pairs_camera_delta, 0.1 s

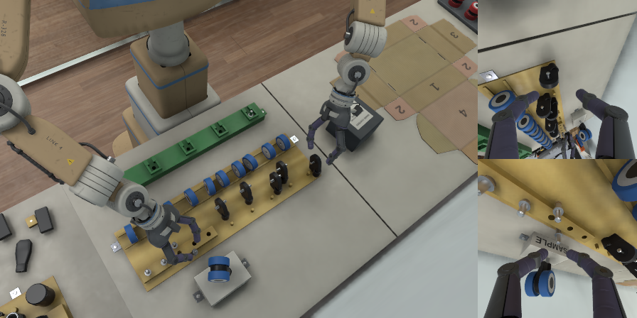R -111 209 868, 46 58 68, 34 -82 47, 29, tips 0 -23 146, 0 22 147. L 222 -19 995, -22 83 51, 49 55 -68, 60, tips 0 39 146, 0 -38 147. Base. Camera 942, 9 -46 -88

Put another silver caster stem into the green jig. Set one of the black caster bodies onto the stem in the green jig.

R: position x=+0 y=+1 z=+2 rotation rx=-0.2 ry=+0.1 rz=+0.1 grip=-1 thumb thumb_x=+0 thumb_y=+0 thumb_z=+0 index index_x=+0 index_y=+0 index_z=+0 | L: position x=+0 y=+0 z=+0 grip=-1 thumb thumb_x=+0 thumb_y=+0 thumb_z=+1 index index_x=+0 index_y=+0 index_z=+0 | base forward=+0 left=+0 turn_left=+0.0
